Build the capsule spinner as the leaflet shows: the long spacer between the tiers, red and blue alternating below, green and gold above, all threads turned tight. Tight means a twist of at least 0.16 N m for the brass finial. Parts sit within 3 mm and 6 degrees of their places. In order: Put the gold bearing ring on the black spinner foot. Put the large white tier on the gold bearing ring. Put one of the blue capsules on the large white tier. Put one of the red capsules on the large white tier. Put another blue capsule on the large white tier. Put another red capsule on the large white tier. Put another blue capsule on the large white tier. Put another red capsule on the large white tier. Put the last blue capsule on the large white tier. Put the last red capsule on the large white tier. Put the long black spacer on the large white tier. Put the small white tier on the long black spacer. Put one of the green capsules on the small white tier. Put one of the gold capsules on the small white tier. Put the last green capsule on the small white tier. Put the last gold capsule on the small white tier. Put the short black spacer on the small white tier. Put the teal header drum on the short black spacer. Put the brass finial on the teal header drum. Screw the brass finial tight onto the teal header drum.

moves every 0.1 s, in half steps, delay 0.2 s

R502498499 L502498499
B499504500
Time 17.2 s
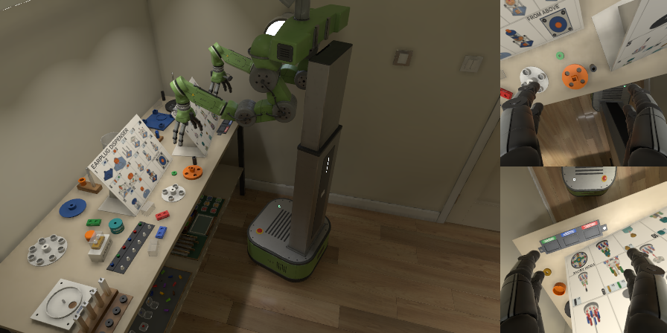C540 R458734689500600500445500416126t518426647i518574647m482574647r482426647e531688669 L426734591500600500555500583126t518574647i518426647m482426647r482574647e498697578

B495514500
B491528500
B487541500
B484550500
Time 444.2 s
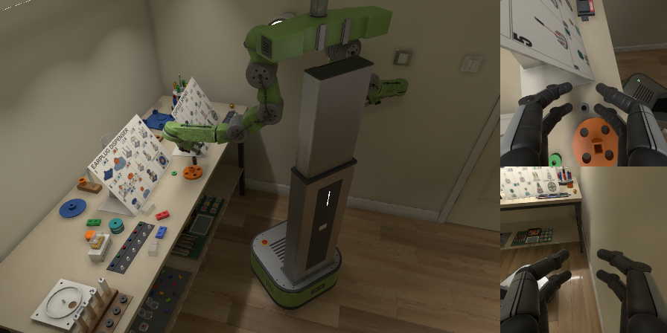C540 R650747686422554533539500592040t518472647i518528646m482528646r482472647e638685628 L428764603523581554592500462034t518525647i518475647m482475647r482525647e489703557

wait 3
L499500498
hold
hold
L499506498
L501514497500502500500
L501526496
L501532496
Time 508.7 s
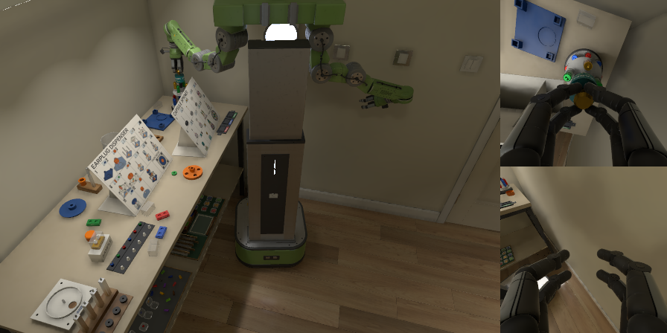C540 R667747688449554567580500561040t518472647i518528646m482528646r482472647e628683643 L392722746500600500518500598001t519508646i518490646m482491646r482510646e439683690

Lt500509501i500493501m500491501r500508501
Lt500506500i500495500
Lt500502500m500498500
L498500496500492500500i500499500
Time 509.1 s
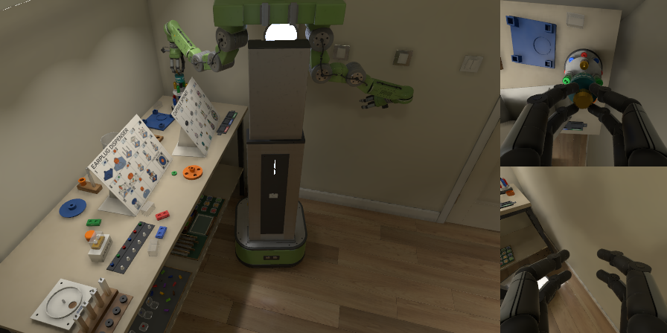C540 R667747687449554567580500560040t518472647i518528646m482528646r482472647e628683643 L392722746500600500523500597018t518517647i518483647m482483647r482517647e439684690

L498500496500454500500t500499500e501502498
L500498497500414500500
L500498497500390500500
L501498498500386500500
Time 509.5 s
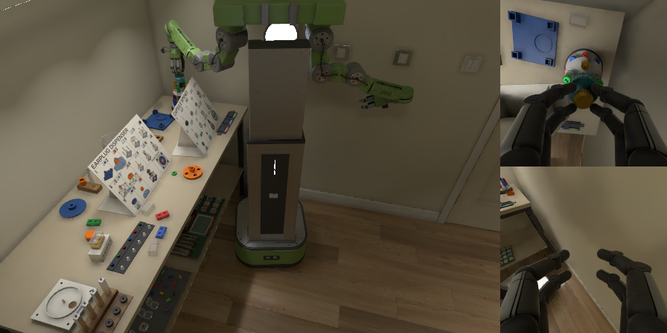C540 R667747687449554567580500560040t518472647i518528646m482528646r482472647e628683643 L392722746500600500502500600020t518518647i518481647m482482647r482518647e439684690

L500498497502386501500
L500500497500386500500
L500500497500384500500e501490498
L500498497500384500500
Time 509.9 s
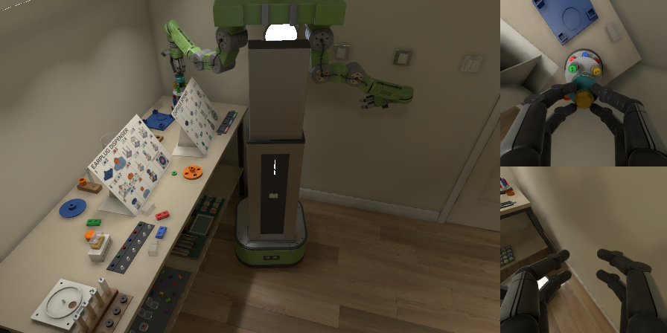C540 R667747688449554567580500560040t518472647i518528646m482528646r482472647e628683643 L392722746499600500429499570020t518518647i518481647m482482647r482518647e440681689

L500498500502386501500
L498498499500386500500
L500500497501386498500
L500498497501386498500
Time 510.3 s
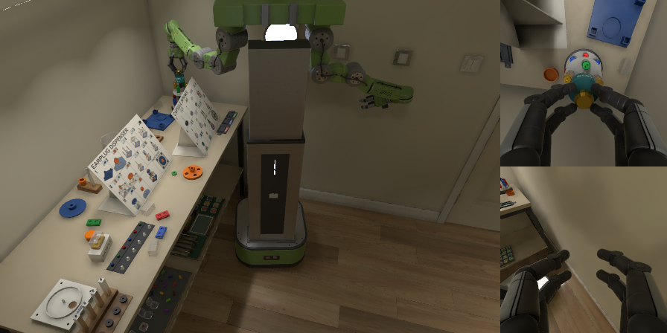C540 R667747688449554567580500560040t518472647i518528646m482528646r482472647e628683643 L392722746499600500400499495020t518518647i518481647m482482647r482518647e440678689

L500498497500386500500e503488497
L500498497500386500500
L500500497500384500500
L500500497500384500500
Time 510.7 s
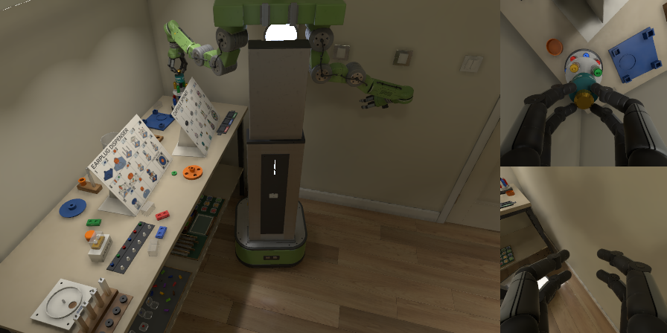C540 R667747687449554567580500560040t518472647i518528646m482528646r482472647e628683643 L392722746500600500435500424020t518518647i518481647m482482647r482518647e441675688

L501498498500386500500
L501498498502386501500
L500498497502386501500e501486498
L500500497501386498500t500497500i500503500m500503500r500496500
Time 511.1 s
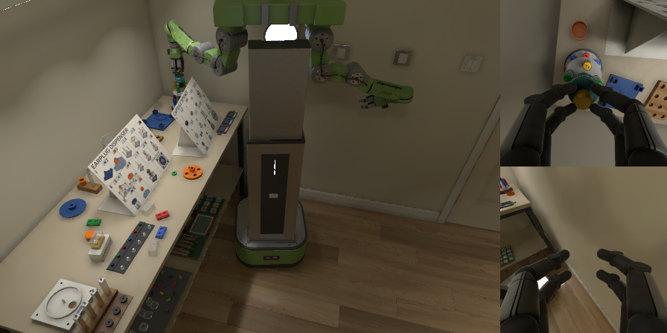C540 R667747688449554567580500560040t518472647i518528646m482528646r482472647e628683643 L392722746500600500512500401020t518518647i518481647m482482647r482518647e441670688

L498500499501386498500t500495500i500505500m500505500r500494500
L498498499500392500500t500495500i500505500e500488500
L500498497500432500500t500495500i500505500m500505500r500494500
L500498497500484500500t500499499i500502499m500502499r500497499
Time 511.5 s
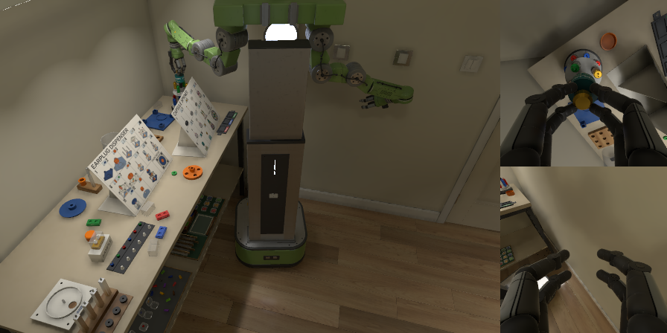C540 R667747687449554567580500560040t518472647i518528646m482528646r482472647e628683643 L392722746500600500581500441014t518514647i518484647m482485647r482515647e441667688

L498500496500544500500t500494497i500510496m500510496r500489495
L500500497500588500500t500489495i500517492m500517492r500483491
L500498497500610500500m500516493r500484492
L500498497500614500500t500487494i500521489m500520489r500480489
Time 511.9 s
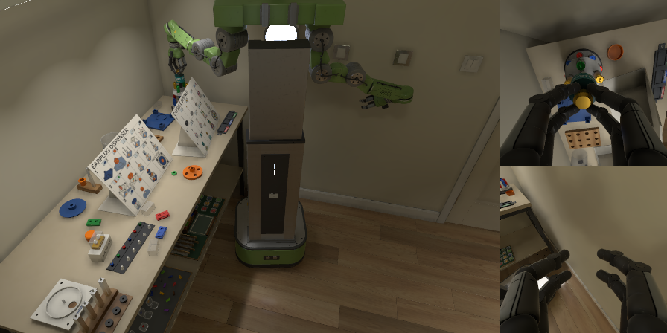C540 R667747688449554567580500560040t518472647i518528646m482528646r482472647e628683643 L392722746500600500580500440004t519510645i518489645m482490645r482509645e441668688

L500496497500614500500t500487493i500522488m500521488r500478488
L501496498500614500500
L501496498500614500500t499489494i500520489m500519490r500481490
L501496498500612500500t499490495i500519491m500517491r500482491
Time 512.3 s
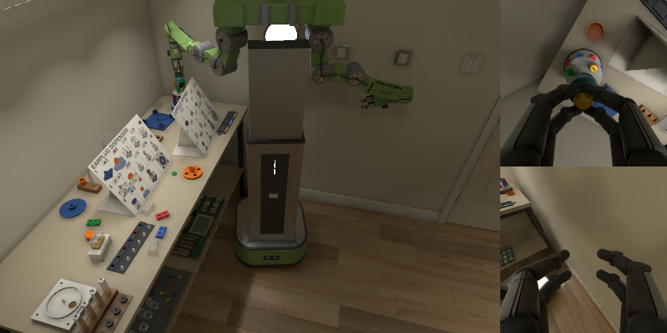C540 R667747688449554567580500560040t518472647i518528646m482528646r482472647e628683643 L392722746500600500512500401000t519506644i518492644m482493644r482507644e441672688

L501496498500612500500t499491495i500518491
L503496497500614500500r500483491
L501496496500614500500i500517491m500516492
L501496496500614500500t499491496i500516492r500483492
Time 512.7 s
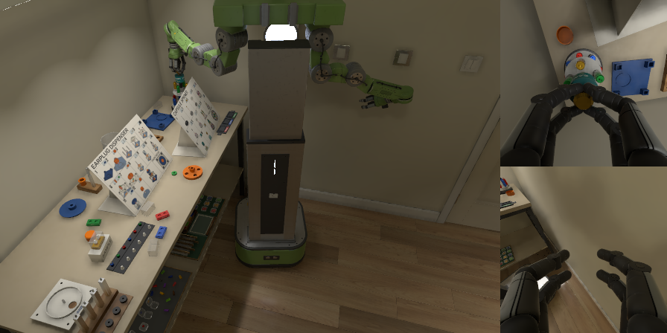C540 R667747688449554567580500560040t518472647i518528646m482528646r482472647e628683643 L392722746500600500436500423000t520506644i518492645m482493644r482507644e441675688

L501496496500612500500t499492496m500515493r500484492
L501496496500612500500
L501496496500614500500
L500496497500614500500
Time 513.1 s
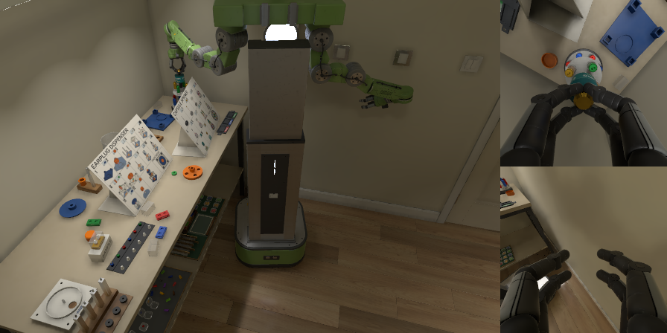C540 R667747688449554567580500560040t518472647i518528646m482528646r482472647e628683643 L392722746500600500400500493000t519507644i518492645m482493644r482507644e440678689

L500496497500614500500
L501496496500612500500t499492496i500515493m500514493r500485493
L500496497500612500500
L500498497500614500500t499493496i500514493m500513493
